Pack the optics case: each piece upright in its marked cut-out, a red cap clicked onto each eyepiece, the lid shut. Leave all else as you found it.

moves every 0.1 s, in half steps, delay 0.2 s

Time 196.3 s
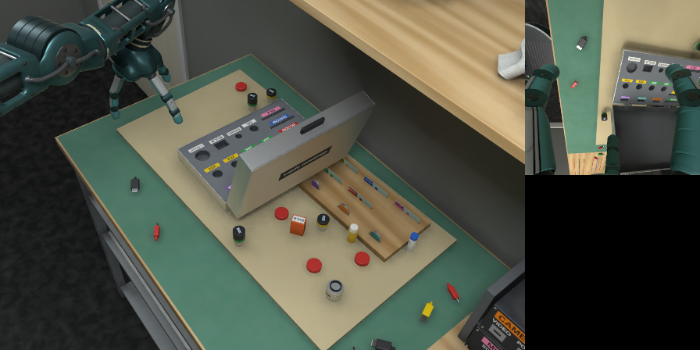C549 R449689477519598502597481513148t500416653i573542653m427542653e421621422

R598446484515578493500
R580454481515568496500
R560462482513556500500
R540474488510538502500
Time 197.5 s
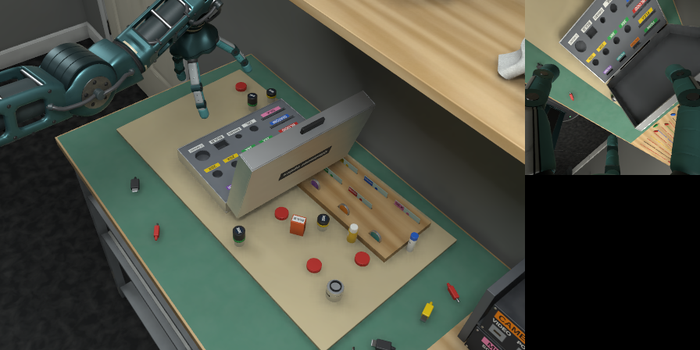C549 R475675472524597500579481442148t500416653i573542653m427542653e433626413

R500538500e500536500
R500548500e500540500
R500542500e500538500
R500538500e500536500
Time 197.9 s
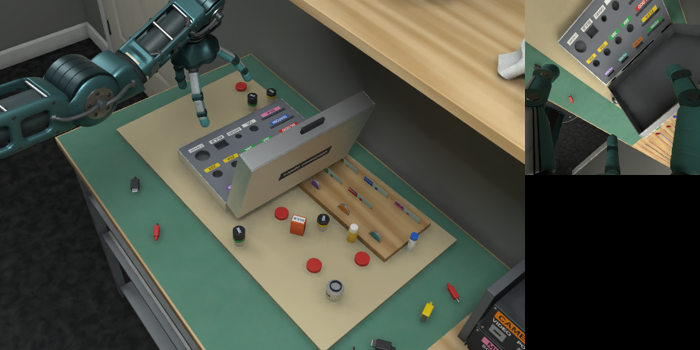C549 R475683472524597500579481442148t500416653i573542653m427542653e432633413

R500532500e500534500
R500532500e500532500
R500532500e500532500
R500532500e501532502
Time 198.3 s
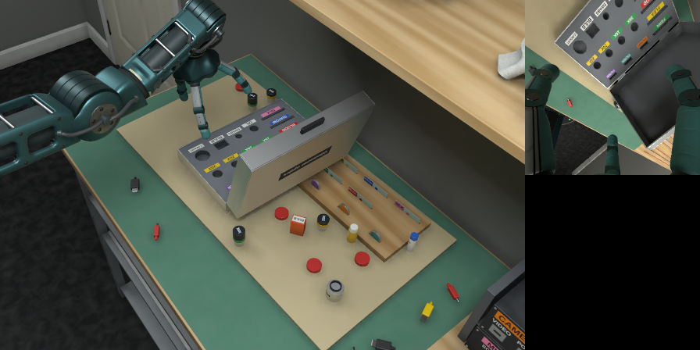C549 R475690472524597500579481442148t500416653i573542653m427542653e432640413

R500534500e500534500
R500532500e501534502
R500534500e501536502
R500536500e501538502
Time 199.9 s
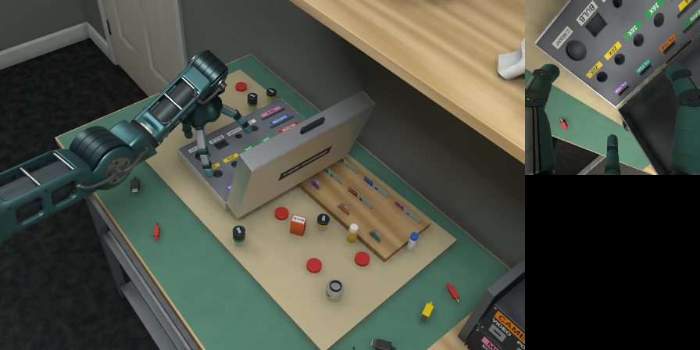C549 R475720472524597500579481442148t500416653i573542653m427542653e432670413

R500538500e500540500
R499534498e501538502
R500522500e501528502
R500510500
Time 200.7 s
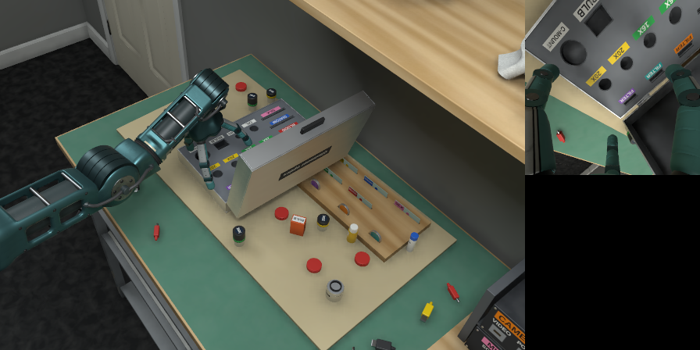C549 R475729472524597500579481442148t500416653i573542653m427542653e433680413

hold
B496500506
B487500517
B476499533
R492494499 B466499547
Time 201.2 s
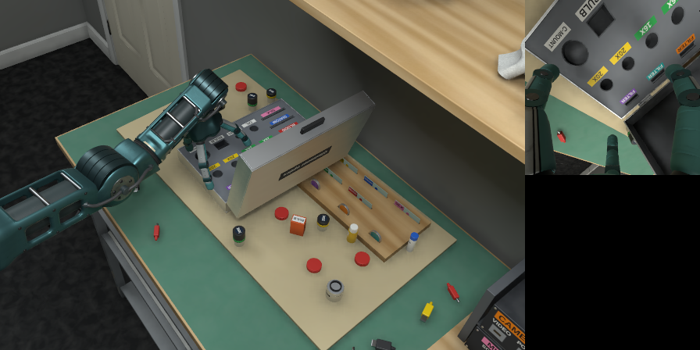C549 R472730473524597501580481443148t500416653i573542653m427542653e430680413

B457498559
R492496498 B450497568
B445496576
B442496578
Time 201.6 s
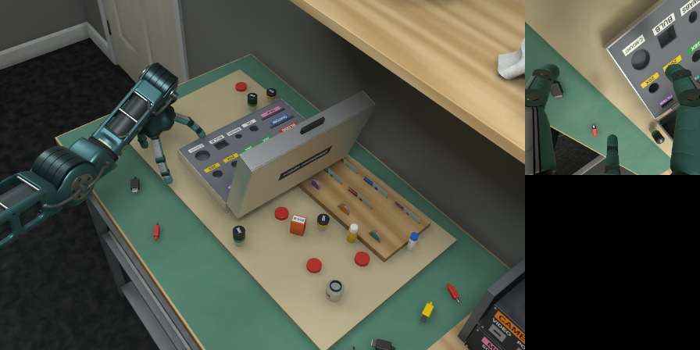C549 R436729478524597505588481456148t500416653i573542653m427542653e405680411

R500498500 B442496577
B444496575
B449497569
R504502499 B455497560
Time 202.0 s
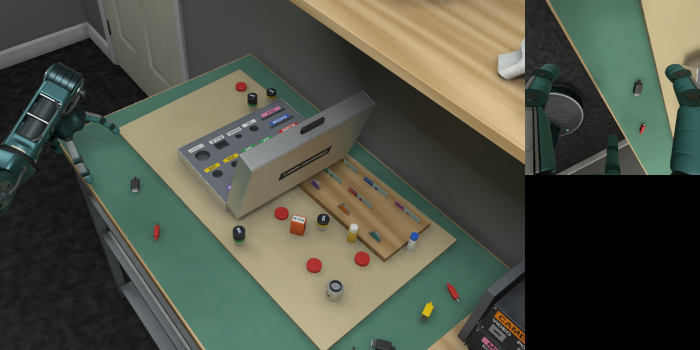C549 R386729474522597510595480477148t500416653i573542653m427542653e371679402

B463498549
B473499536
R507502503 B485499519
B496499509
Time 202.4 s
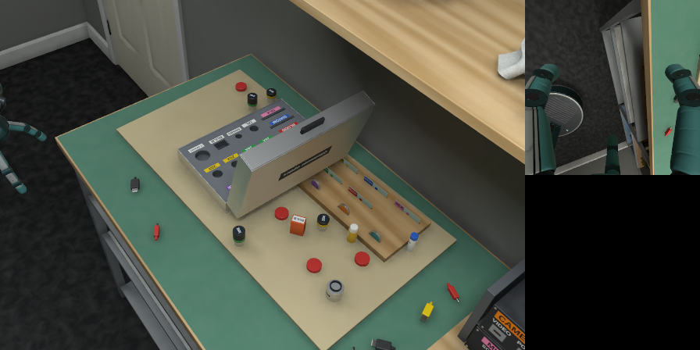C549 R355728464521597513598480491148t500416653i573542653m427542653e350680391

R509504505 B508499506
B519500512
B531500522
R495504505 B541501531
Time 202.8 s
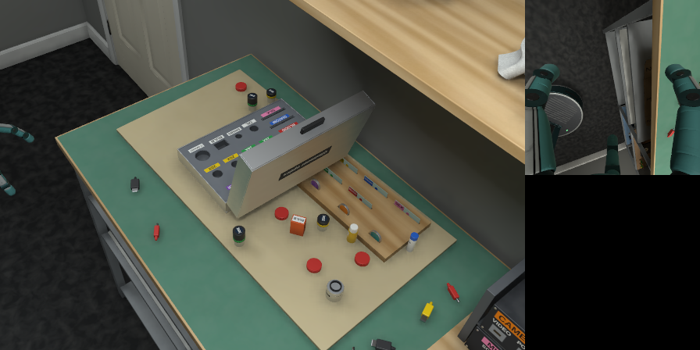C549 R353728466520597514598481493148t500416653i573542653m427542653e349680394

B551501537
B558502542
B564502545
B568503549
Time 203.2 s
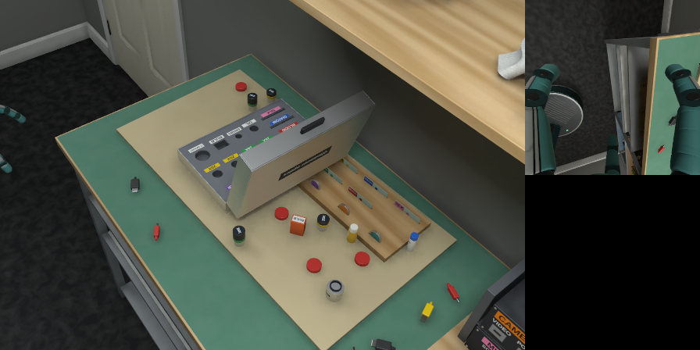C549 R341729487519597515598481503148t500416653i573542653m427542653e344680414

B571503550
B571504550
B570503547
R498500500 B566503545
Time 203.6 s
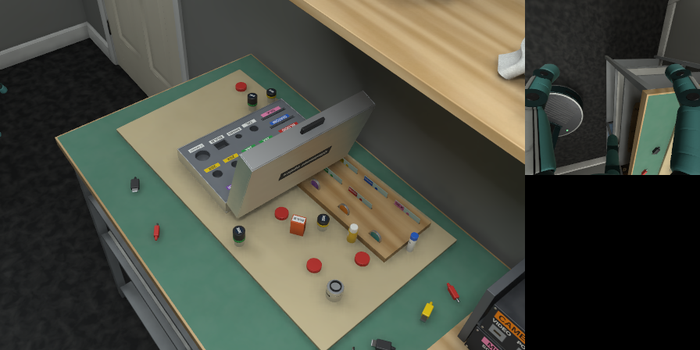C549 R321729515516597518597481516148t500416653i573542653m427542653e334680442

B560503540
B553503537
B544502529
B534501521
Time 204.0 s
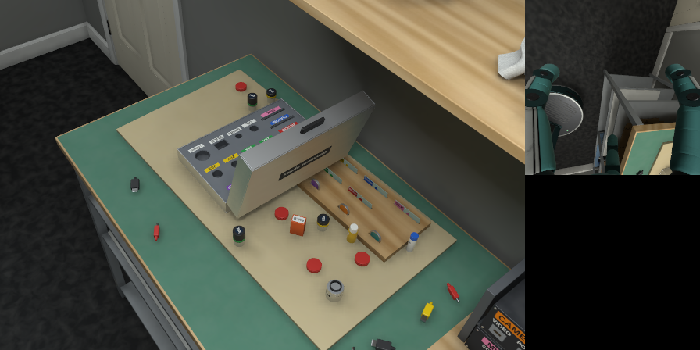C549 R300729537514597519594481528148t500416653i573542653m427542653e322680466

R503498497 B523501514
R505496497 B512501507
hold
hold
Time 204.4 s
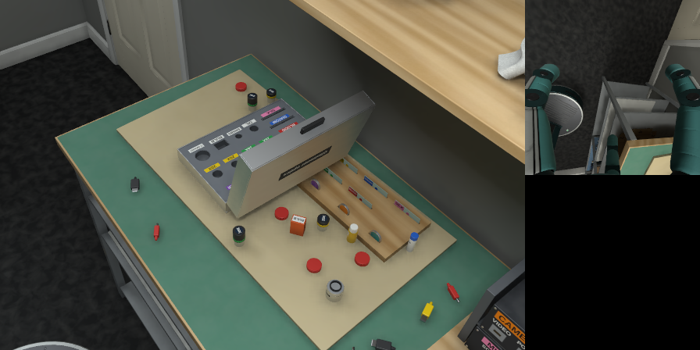C549 R291729545513597520593481532148t500416653i573542653m427542653e316680476

hold
hold
hold
B500500499
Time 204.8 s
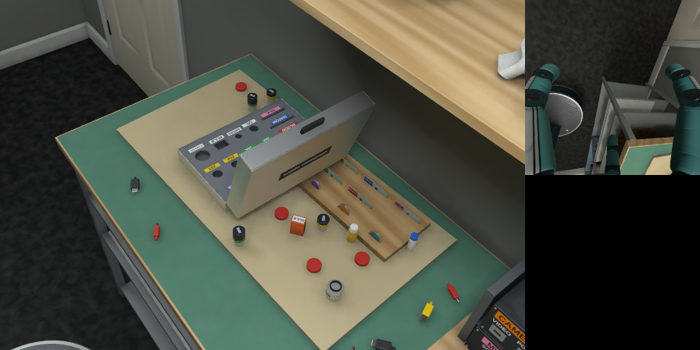C549 R292729545513597520593481532148t500416653i573542653m427542653e317680476

B503500493
B506500483
B511500471
R503502505 B515499459
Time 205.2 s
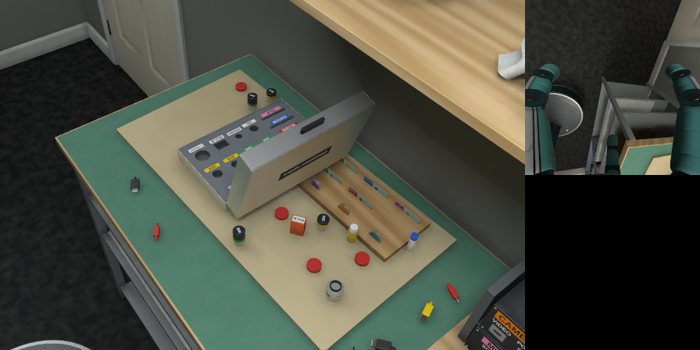C549 R294728546514597520593480531148t500416653i573542653m427542653e318680477

R505502505 B519499449
B522499440
R504500501 B525498433
B527498425
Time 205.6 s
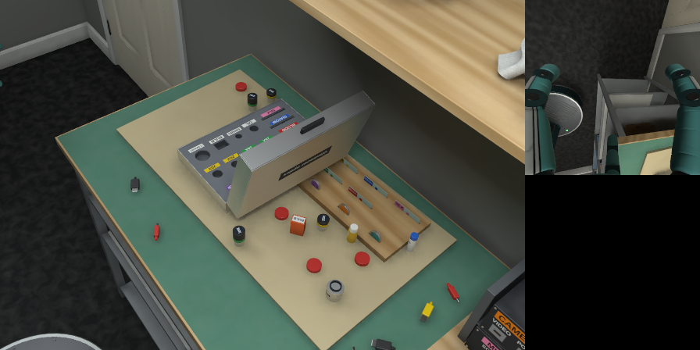C549 R317729558516597518596481518148t500416653i573542653m427542653e332679486

B529498420
B531497418
R502500500 B532497414
B532497413
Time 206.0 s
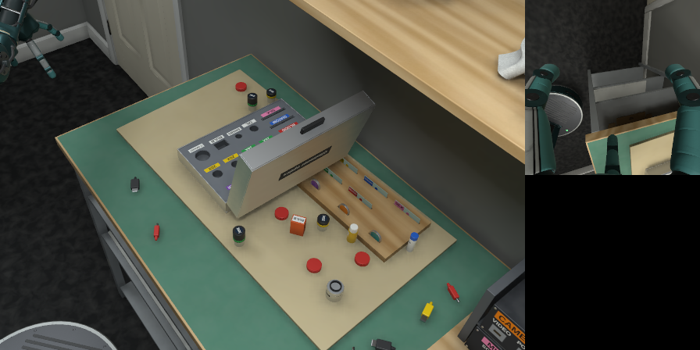C549 R358729570520597514598481497148t500416653i573542653m427542653e356679497

B532497416
B531497418
B530497422
B527498427
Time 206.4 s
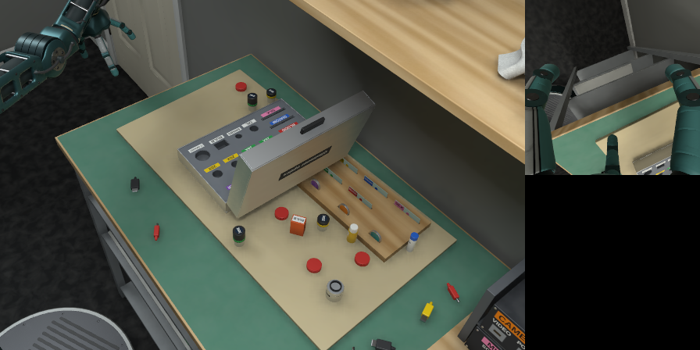C549 R405729573522597509594481473148t500416653i573542653m427542653e386679502

B525498435
B522498442
R497498499 B519498450
R497500499 B515499461
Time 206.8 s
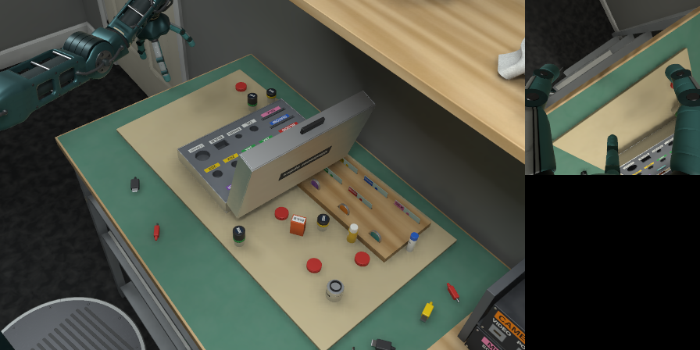C549 R443729567523597504587481455148t500416653i573542653m427542653e410679501

R496500500 B511499472
B508499481
R496498501
R496498501
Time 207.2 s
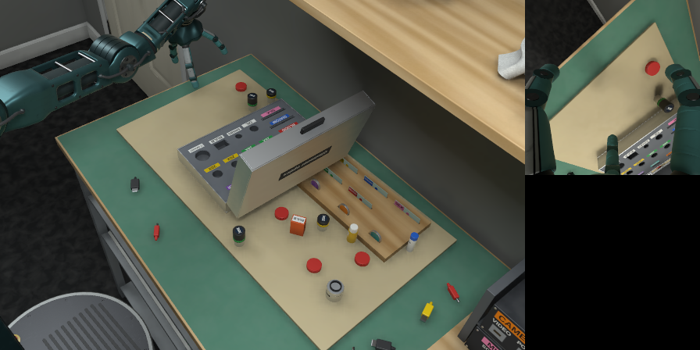C549 R460729562524597502583481448148t500416653i573542653m427542653e421679499

hold
hold
hold
hold
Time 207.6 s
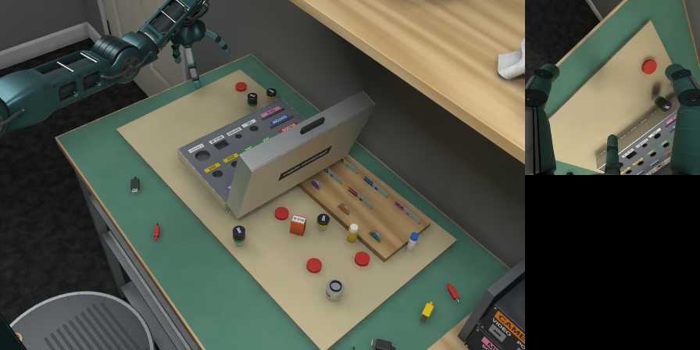C549 R459729562524597502583481447148t500416653i573542653m427542653e421680500

B500500500
R500510500e500510500
R500526500e500526500
R500542500e500542500
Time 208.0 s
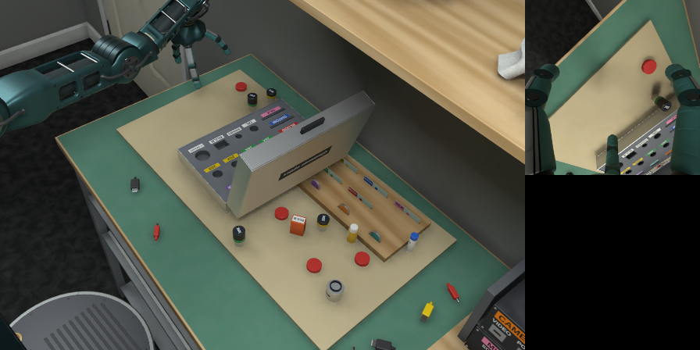C549 R460729562524597502583481447148t500416653i573542653m427542653e421680499

R500542500e500544500
R500534500e500536500
R500518500e500520500
hold
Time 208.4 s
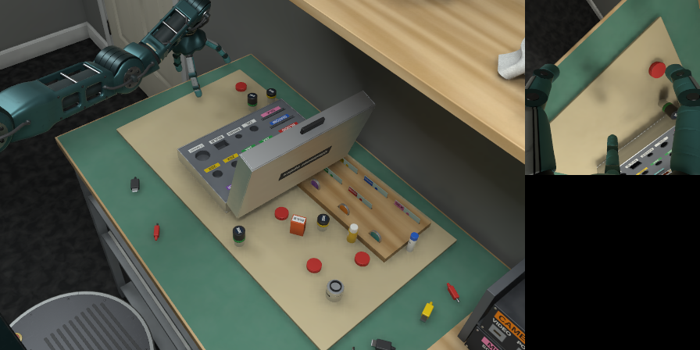C549 R460738562524597502583481447148t500416653i573542653m427542653e421689499

hold
hold
hold
R522496489504514502500t500502500i499499500m501499500
R545490478511528505500t500507500i494497500m506497500
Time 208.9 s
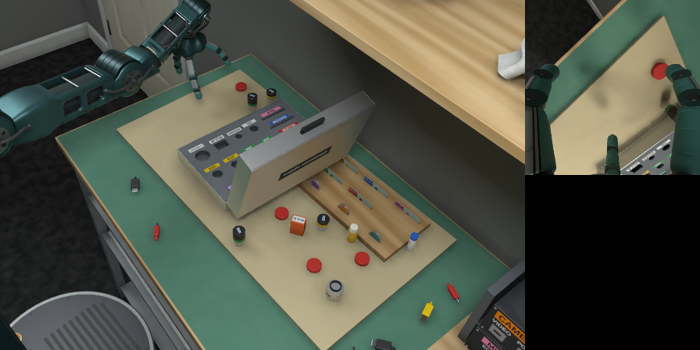C549 R459738562524597502583481447148t500416653i573542653m427542653e421689499

R573482465516544506500t500512500i490494500m510494500
R591478455522556507500t500511500i490494500m510494500
R601476448525564507500t500508500i491495500m509495500
R602476447525568507500t500505500i491495500m509495500
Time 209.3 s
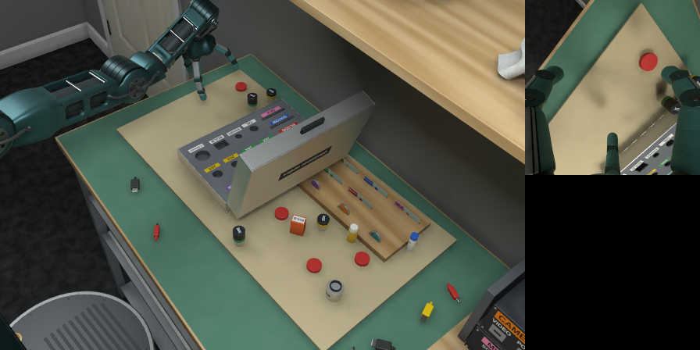C549 R470736557522597505569488429132t500426653i564537653m436537653e428693493

R594478450523564508500t500505500i491495500m509495500
R582486456521558509500t500506500i491495500m509495500
R557504469516544506500t500507500i491495500m509495500
R530518484510528503500t500508500i490494500m510494500
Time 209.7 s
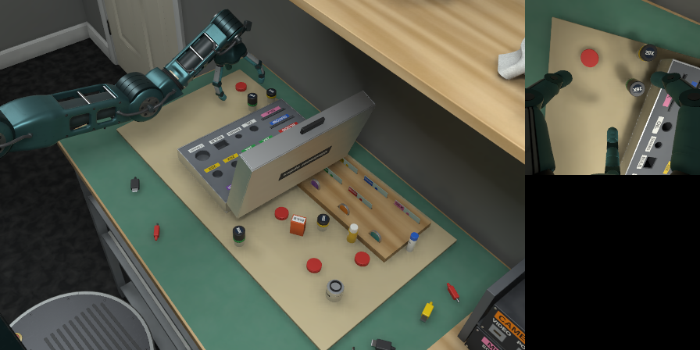C549 R490731547519597512530505405110t500434653i554531653m446531653e435696483

R511516495t500508500i490494500m510494500
R504506499502504499500t500508500i490494500m510494500
Rt500508500i490494500m510494500
R500500500t500508500i489494500m511494500
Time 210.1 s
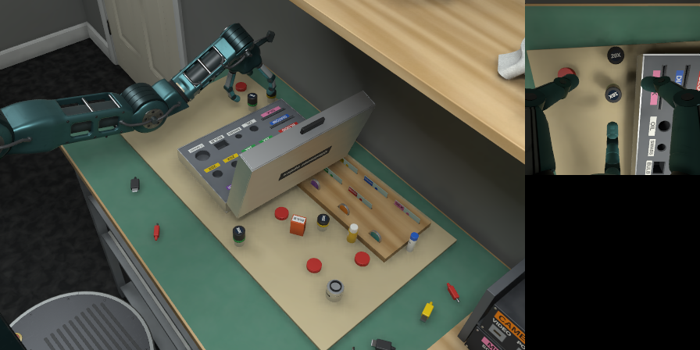C549 R496733544519597514513512402085t500444653i542524653m458524653e436699481

Rt500510500i489494500m511494500
Rt500512500i495497500m505497500
R500500500t500512500i495497500m505497500
R500498497t500512500
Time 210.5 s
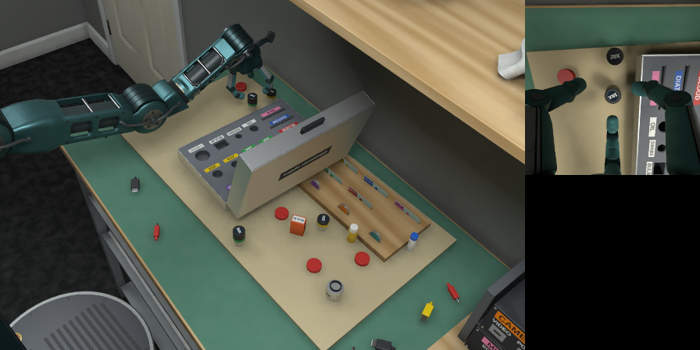C549 R496733544520597515512512402059t500455653i530517653m470517653e436699481

Rt500507498i488493496m512493496
Rt500502500i499500500m501500500
Rt500502500i502501500m498501500
hold
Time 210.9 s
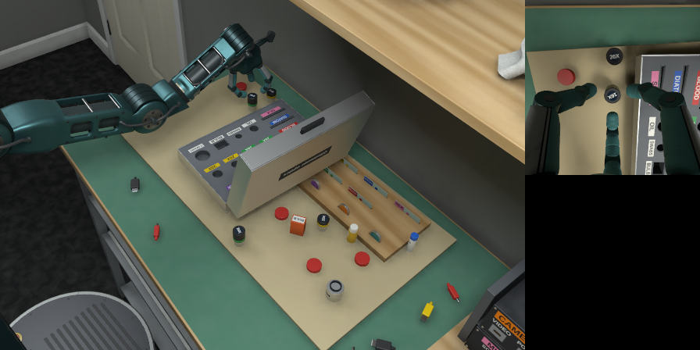C549 R496733543520597515512512402038t500468652i522513651m478513651e436699480

hold
R500504500
R500510500498500501500
R500516500
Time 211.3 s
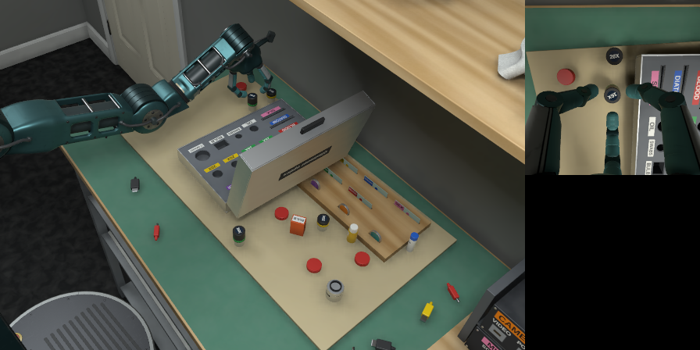C549 R496733543520597515512512402044t500470652i526515652m474515652e436699480

R501520502
R498522501
R498524501
R500522500
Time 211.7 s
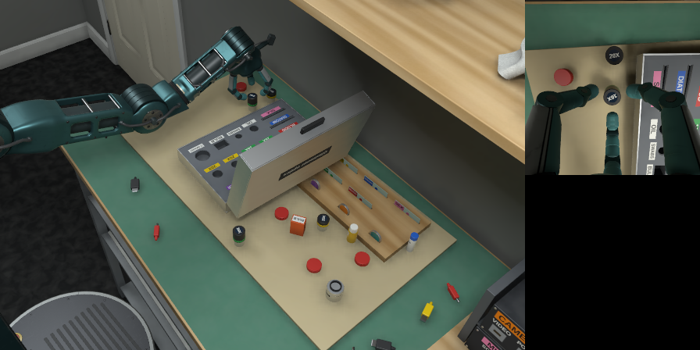C549 R496737543519597514512512401044t500470652i526515652m474515652e436700480

R500522500
R502516499
R500512500
hold
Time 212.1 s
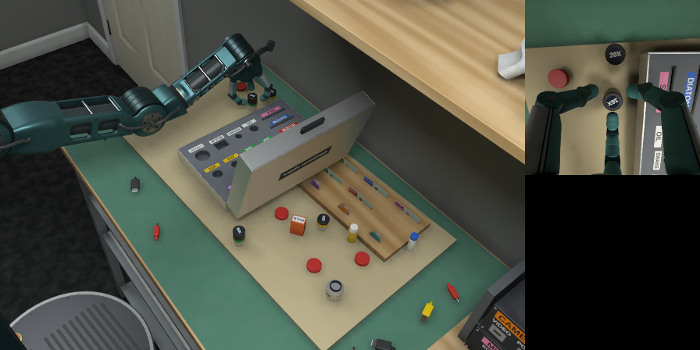C549 R496741543519597514512512401044t500470652i526515652m474515652e435701480

hold
hold
Rt500505500i496498500m504498500
hold
Rt500505500i496498500m504498500
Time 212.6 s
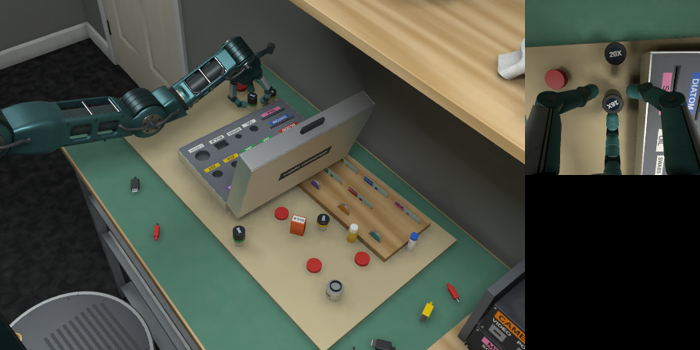C549 R496742544519597514512512401044t500470652i526515652m474515652e435702480

Rt500505500i496498500m504498500
Rt500505500i496498500m504498500
Rt500505500i496498500m504498500
Rt500505500i496498500m504498500
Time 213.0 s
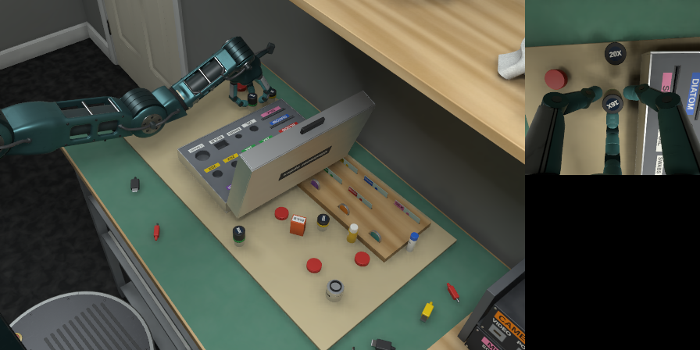C549 R496742544519597514512512401031t500477652i521512652m479512652e435702480

Rt500501500i496498500m502499500
Rt500503498i497498498m504498498
Rt500508496i491495495m510494495
Rt500513494i485491492m516491492
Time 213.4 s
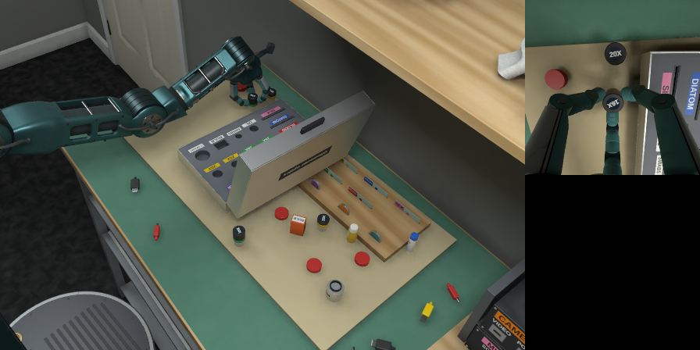C549 R496742543519597514512512401026t500480653i518511653m481511653e435702480

Rt500513494i484491492m516491491
R500492497
R499474496501498502500
R501458484503498505500
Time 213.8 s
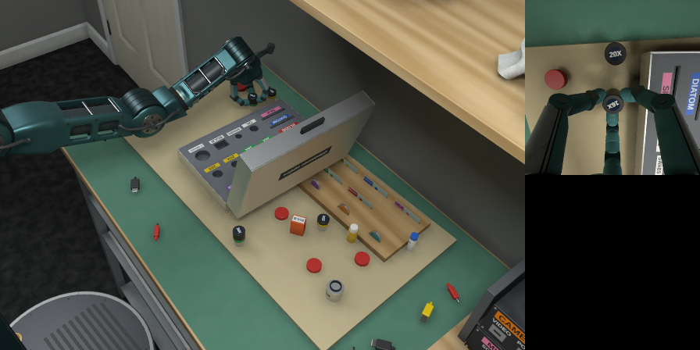C549 R496742543519597514512512401023t500482652i517510652m482510652e435702480

R500448466506496508500
R499448440507498510500
R499454415503502508500
R499468395499508506500
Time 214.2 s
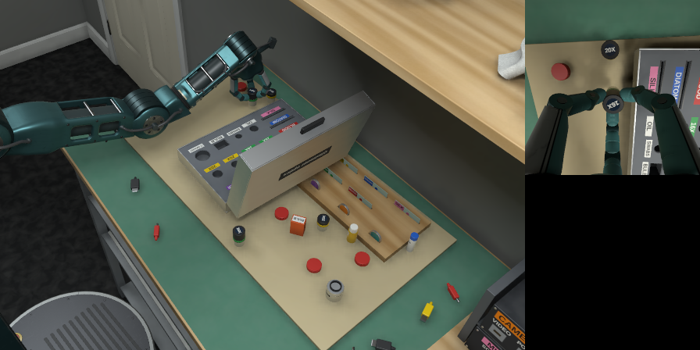C549 R496732537515597518514516402023t500482652i517510652m482510652e438702476

R504482384497512502500
R506494381494514499500
R507496379495514496500
R506496385497514495500
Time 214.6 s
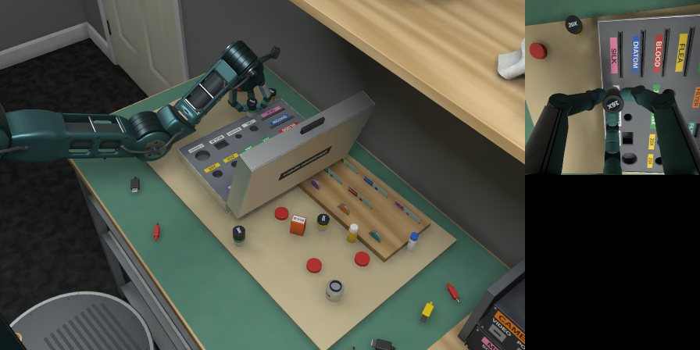C549 R496728515515598516507515401023t500482652i517510652m482510652e439711465

R505498396497514495500
R502508417497512495500
R502518444497510495500
R502522472
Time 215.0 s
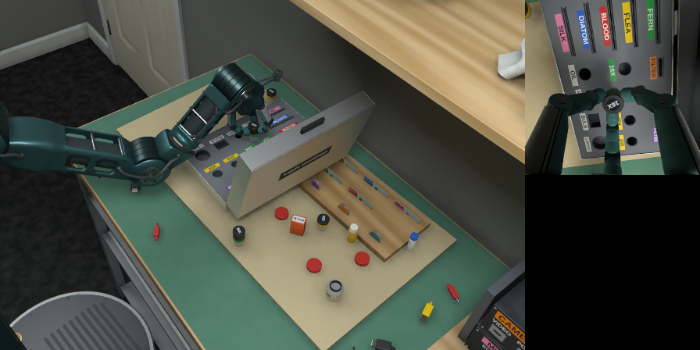C549 R498728493520597512498513401023t500482652i517510652m482510652e439718454

R500514490
R502504499498502501500
R500500500
hold
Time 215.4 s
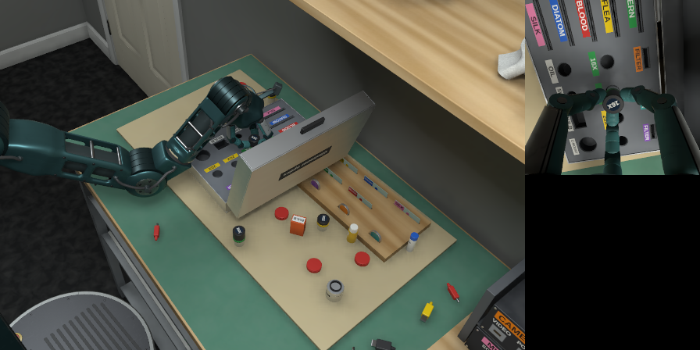C549 R498731489521597511495512401023t500482652i517510652m482510652e437721452

R498502501499500498500
R501508502499500496500
R501512502
R501514502500500497500
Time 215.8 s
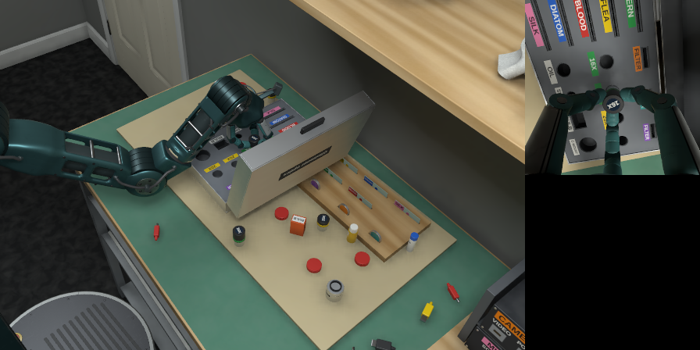C549 R498731490522597510495512401023t500482652i517510652m482510652e437721452

R500512500
R500514500
R500516500
R500520500
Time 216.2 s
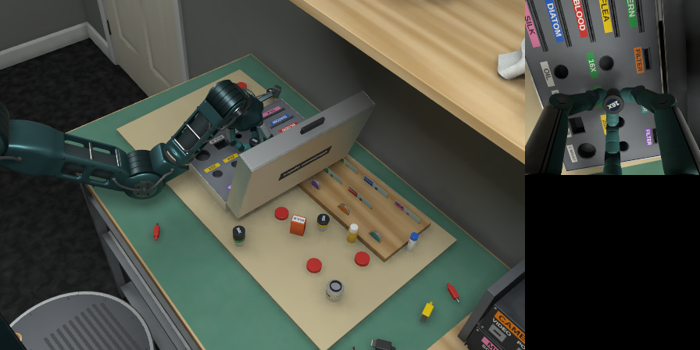C549 R498733490524596510495512401023t500482651i517510652m482510652e436723452

R501526502
R502528503t500510496
R504528502
R504520502
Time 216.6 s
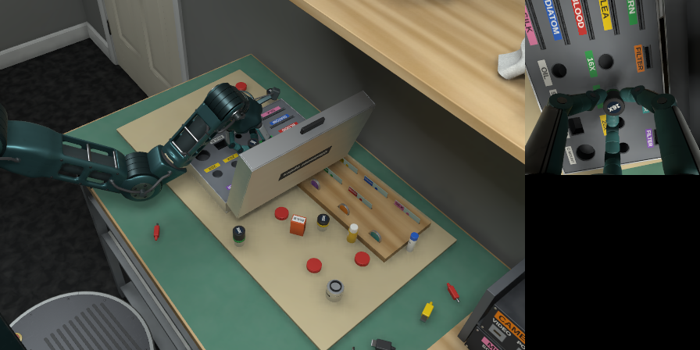C549 R498736489524596511495512401022t500483651i517510651m482510651e435724452

hold
hold
hold
R501500502
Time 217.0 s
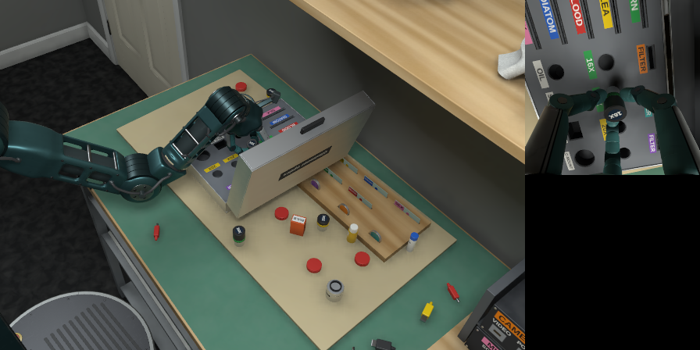C549 R498737490524596510495512401022t500483651i517510652m482510651e434725452

R501494502
R501490502
R500486500i484492492
R498486501496502508500i484492492
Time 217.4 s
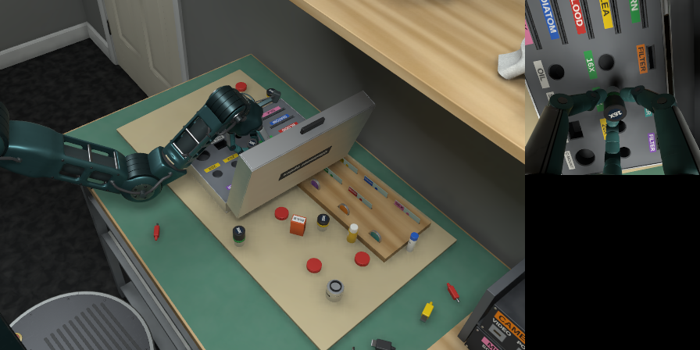C549 R498737490524597510495512401022t500483651i518510652m482510651e435725452

R500488500489504515500i484492492
R502492503485506520500i484492492
R504494502483508524500i484492492m516491493
R502496503483508524500i484492492
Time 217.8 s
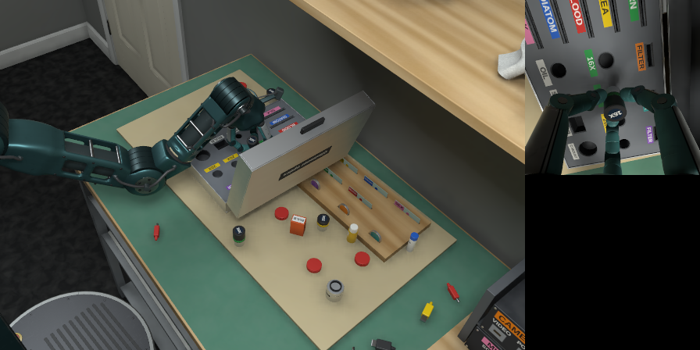C549 R498734490515599504492505400022t500483651i517510652m482510651e438719454

R501498502485508520500i484492491m516491492
R501500502489506515500i484493492
R501500502493504510500i483493492m517491492
Ri483493492m517492492
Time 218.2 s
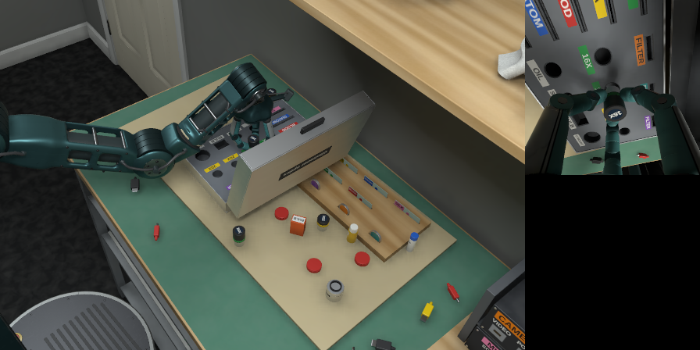C549 R498734490500600493487493401022t500483651i517510652m482510652e443710458

R498500501498500501500i483493492m517492492
Ri483493492m517492492
Ri483493492m517492492
Ri483493492m517492492
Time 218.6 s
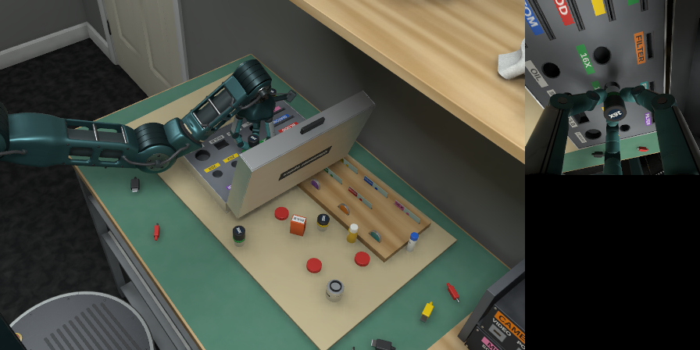C549 R498734490497600491486491401022t500483651i517510652m482510652e443708459

R503504500i483493492m517492492
R503508500501500502500i483493492m517492492
R501512502i483493492m517492492
R501512502i483493492m517492492
R500512500i483493491m517492491
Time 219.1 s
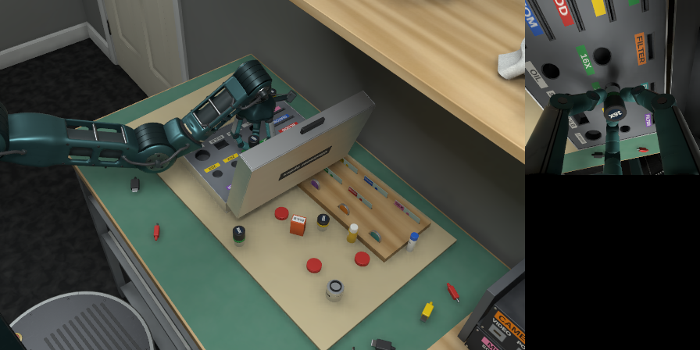C549 R498735490497600491486491401022t500483651i518510652m482510652e443708458

R500512500i483493491m517492491
R500512500i483493491m517492491
R500512500i483493492m517492492
R500508500i483494492m517492492
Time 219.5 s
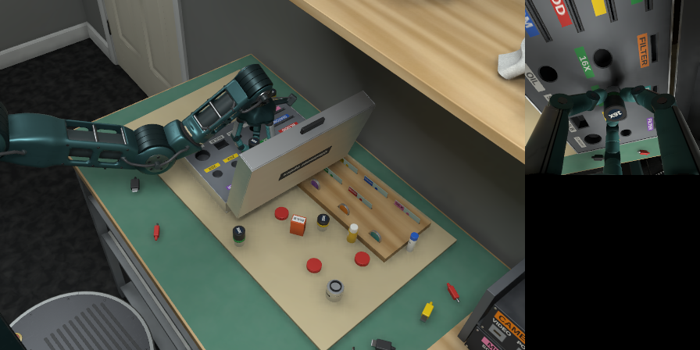C549 R498738490497600491486491401022t500483651i517510652m482510652e443710458

Ri483494492m517492492
Ri483494491m517492491
Ri483494491m517492491
Rt500507497i487495494m513494494
